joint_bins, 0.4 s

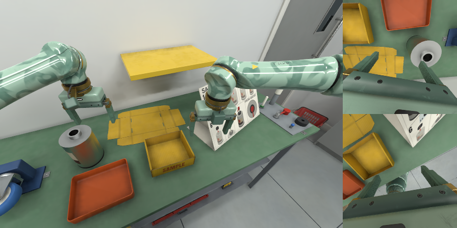R joints 109 38 -104 108 -112 97 -142, 447 -160 190, 0 0 -100, 0 -100 0, 110. L joints 90 43 -75 94 131 -127 95, 505 236 216, 0 0 -100, 0 100 0, 110. Torso joints 368. Base. Camera 139 -7 552, 75 -5 -66, -7 -100 0

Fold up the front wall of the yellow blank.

128 129 128 129 128 128 129 255 128 128 128 129 128 128 129 255 128 148 154 114
